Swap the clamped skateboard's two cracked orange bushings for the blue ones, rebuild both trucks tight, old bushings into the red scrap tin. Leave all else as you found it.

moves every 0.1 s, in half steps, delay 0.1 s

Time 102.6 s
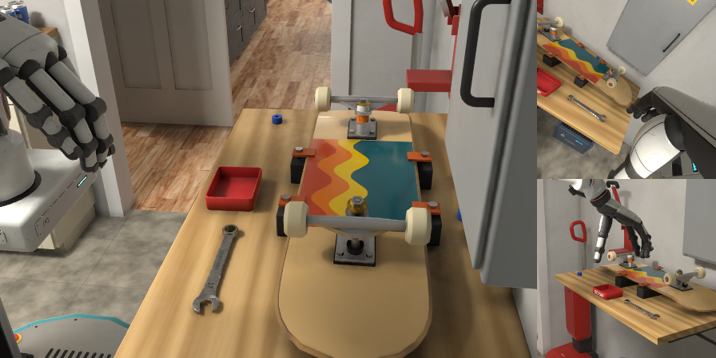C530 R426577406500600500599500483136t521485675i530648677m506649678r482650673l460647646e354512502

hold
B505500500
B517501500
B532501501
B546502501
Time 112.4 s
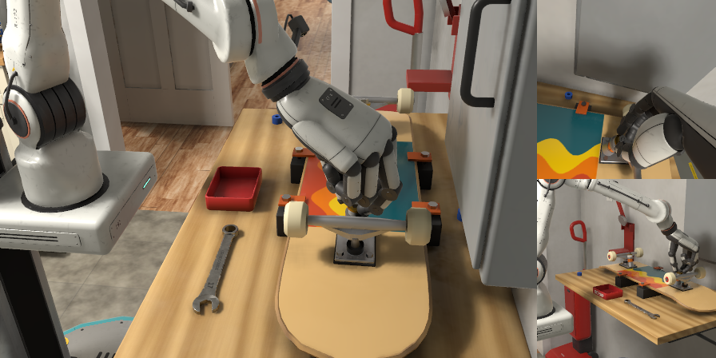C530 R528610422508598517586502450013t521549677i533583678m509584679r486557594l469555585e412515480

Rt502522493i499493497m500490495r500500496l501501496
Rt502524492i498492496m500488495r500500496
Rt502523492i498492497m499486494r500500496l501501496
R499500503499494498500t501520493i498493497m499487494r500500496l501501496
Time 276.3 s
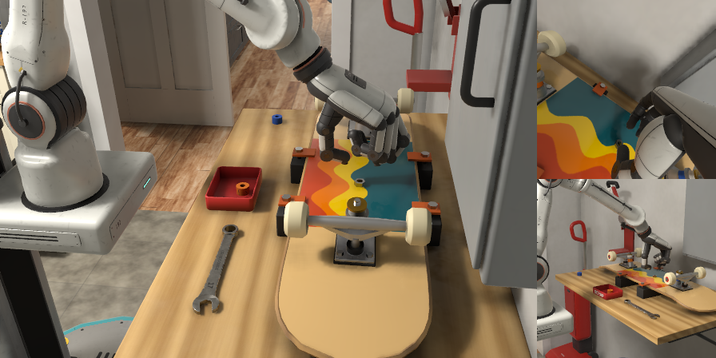C530 R536622465500600500598500482020t524537655i524596657m509562605r486557594l470556585e412514489

hold
hold
R497498499
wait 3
R497504499500486500500t500505500i500495500
R497510499500474500500t500503499i500497499m500500499r500500499l501500499
R497516499500466500500t500501500i500498500m499500500r499500500l501500500
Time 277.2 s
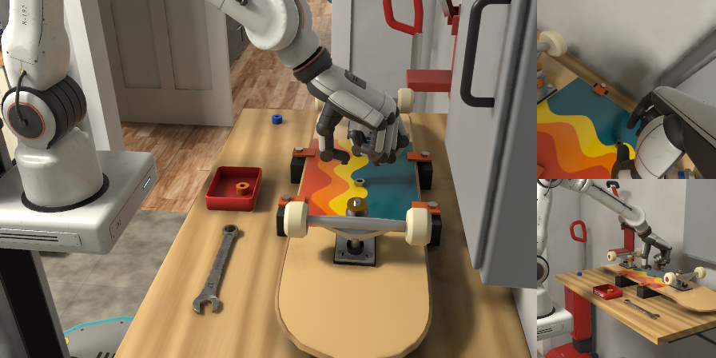C530 R536623465500600500599500489016t524540655i524593657m509562605r486557594l470556585e413514488

R498516501502464499500t500499500i500499500m499500500
R498518501502460499500m500500501
R499518498501456497500
R499522498502460499500t500503499i500496499m500500498r500500498l500500498
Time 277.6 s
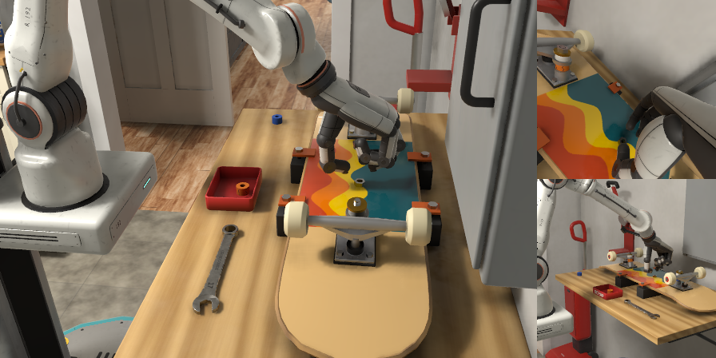C530 R536627465500600499598501517016t524540655i524592657m509561605r485557594l470556585e418516485

R499526498502474499500t500501500i500499500m500501500r501500500l500500499
R498524501t500503499i500497499m500500499r500500499l500500499
R498512501502498499500t500501500i500501500m500500502r500500501l500500501
Rm500500501
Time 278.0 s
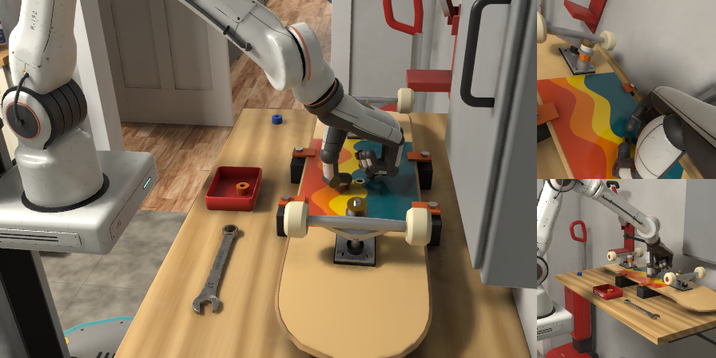C530 R536632465500600500594500533012t524542654i525590656m509561604r486557593l470556584e422518482

Ri500501501
hold
Rt500504501i500496501
R497500499t500505500
Ri500495500
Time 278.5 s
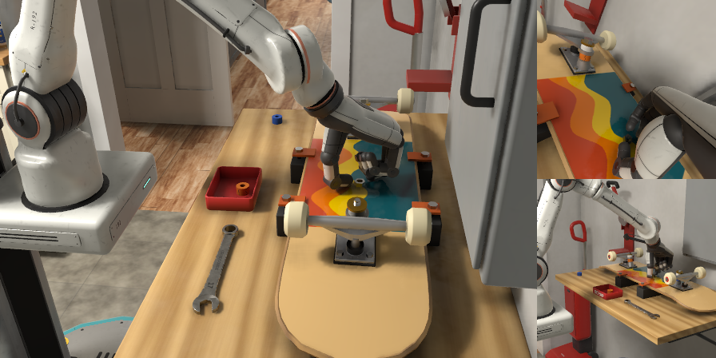C530 R536632465500600500594500533009t524544655i525589656m509561605r486557594l469556585e422518482

Rt500503500i501495500
Ri501495500
Rt500502500i500496500
Rt500503500i500496501
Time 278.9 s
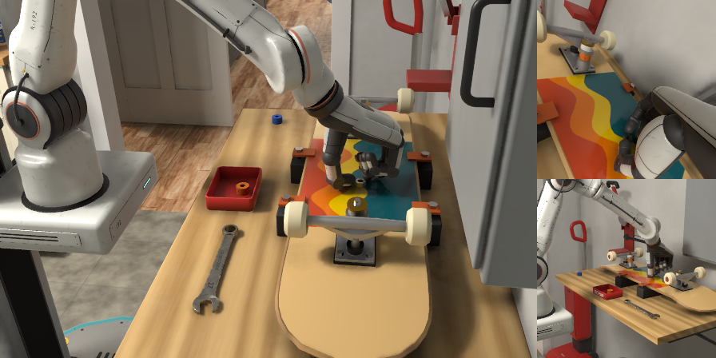C530 R536632465500600500594500533003t524548655i526584656m509561605r486557594l469556585e422518482

Rt500501499i500498499r500500499
Rt501504497i501496497m500500496r500501496l501500497
Rt501508496i501493496r500500496l501501496
Rt501504498i501496498m500500495r500500496
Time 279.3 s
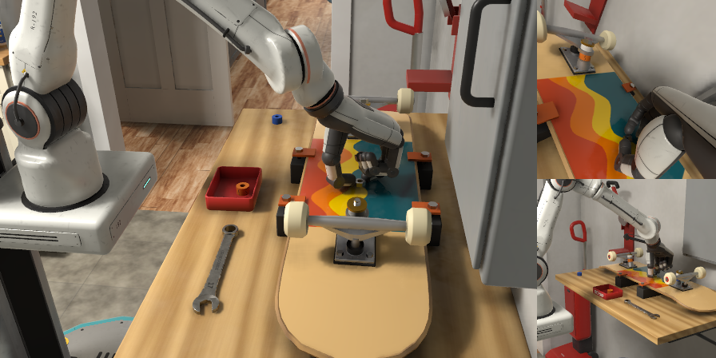C530 R536632465500600500594500533002t524549654i526582656m509561604r486557592l469556584e422518482

Rt500502499i500498500m500500495r500500496l501501496
Rr500501496
Rm500500496r500501496l501501497
Rt500504499i500497499m500500496r500501496l500501497
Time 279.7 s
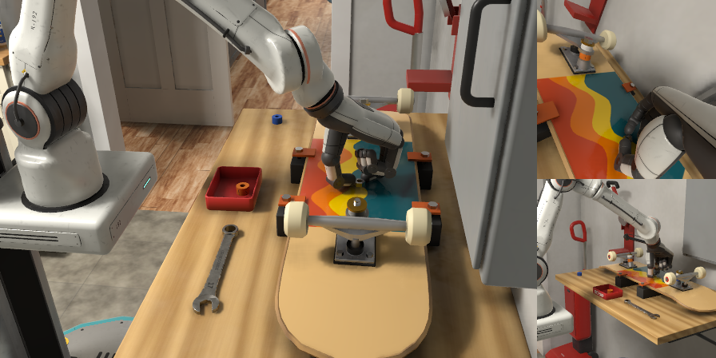C530 R536632465500600500594500533002t525549654i526582656m509562597r486558586l470557578e422518482

hold
Rm500501496r500501497l500501497
hold
R498490501m500501497r499502498l500501498
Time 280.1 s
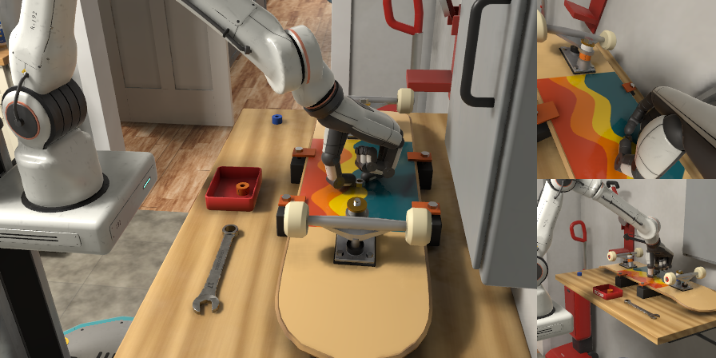C530 R536632465500600500594500533002t524549654i526582656m509562593r486558583l469558575e422518482

R498470501m500501499
R499444498r499502499
R498424496
R496418486502500499500t500504498i501495498
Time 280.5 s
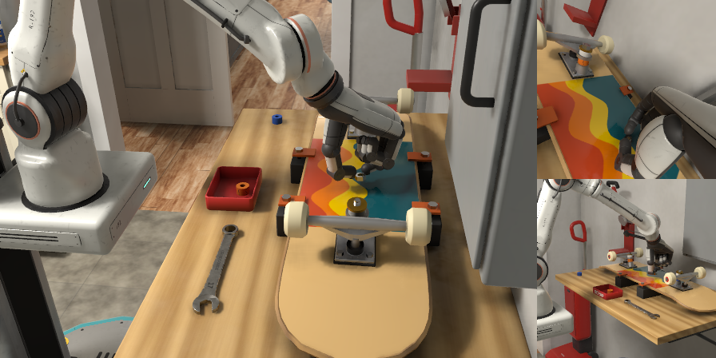C530 R536624465500600500594500533002t524549654i526582656m509563590r485560581l469559573e418516484

R493422468504502500500t500505498m500500499r500501499
R487440445509502500500t500506498i501494498
R484462418511504500500t501507498i501493497l500500499
R482480403514506498500t501508497
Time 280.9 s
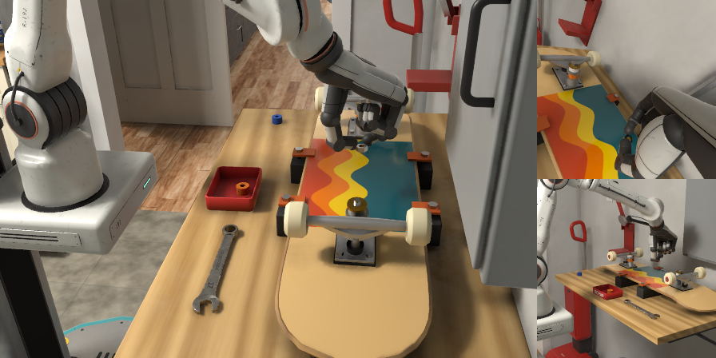C530 R534609456501600504595498532002t524549655i526582657m509563590r486561580l469559573e416516482

R482488399515506500500t501509496i501492496m500501499r500500499
R481492399515504500500
R481492401513504499500t501510496i502491496
R482500408511506500500
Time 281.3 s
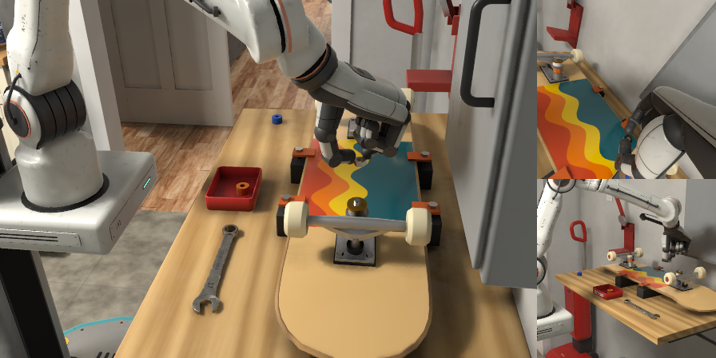C530 R531607438502599514596494528002t524549655i526581657m509564589r486561579l468559572e419518474

R484514428508504499500
R488522453506502499500
R496512480
hold
